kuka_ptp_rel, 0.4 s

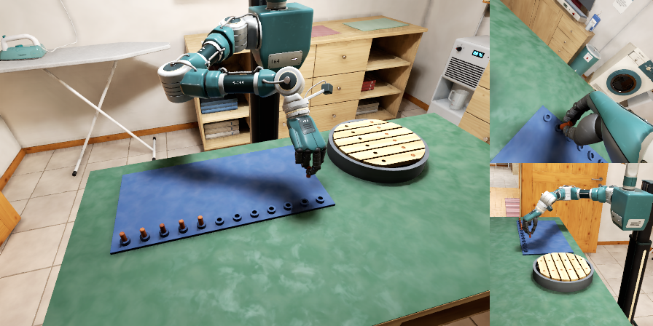R joints 79 43 -80 104 52 -73 56, 598 -91 118, 0 0 -100, 99 13 0, 4, tips 15 37 125, 24 55 126, 7 57 126, -10 41 61, -22 40 55. Torso joints 657. Base. Camera 1127 -379 586, -78 17 -61, 24 97 -4

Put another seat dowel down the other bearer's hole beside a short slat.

PTP_REL {A1 0.60, A2 -12.20, A3 -1.03, A4 -3.21, A5 -1.47, A6 -2.02, A7 1.24}
GRIP(0.0)
